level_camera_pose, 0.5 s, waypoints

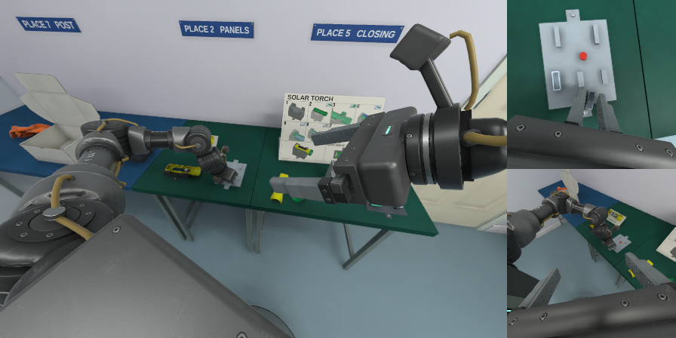R 72 175 193, -63 57 53, 62 -4 78, 110. L -104 597 519, 19 92 35, 87 0 -49, 20. Camera 1423, 0 71 70, 100 0 0
R518544298437557553562496578110 L474649380519592535587500451020

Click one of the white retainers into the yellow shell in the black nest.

L474650380
